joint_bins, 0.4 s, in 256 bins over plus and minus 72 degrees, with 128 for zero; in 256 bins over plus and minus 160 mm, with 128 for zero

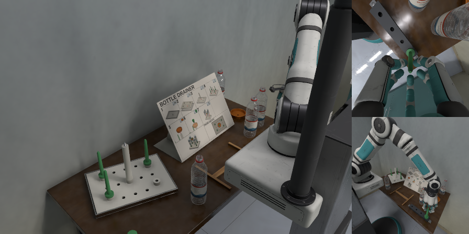R joints 64 41 99 0 40 28, 300 -495 153, 0 1 -100, -4 -100 -1, 32, tips 0 -24 147, 22 -7 146, 14 19 146, -14 19 147, -23 -8 147. Torso joints 835. Base. Camera -268 843 997, 60 -59 -54, -71 -70 -2

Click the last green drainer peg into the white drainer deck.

128 133 127 128 124 128 51 128 128 128 128 128 128 128 128 128 128 128 128 128 128 128 128 128 128 128
